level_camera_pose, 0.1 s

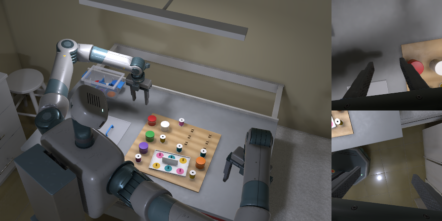R 321 1068 728, 0 100 0, 77 0 -64, 128. L -80 1314 1451, 5 99 13, 92 0 -39, 64. Base. Camera 1431, 3 69 72, 100 -4 0
R580767432500600500577500436128 L480828613505599513592500461064 B500500500

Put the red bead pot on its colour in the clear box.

L491831599503599514597500475064
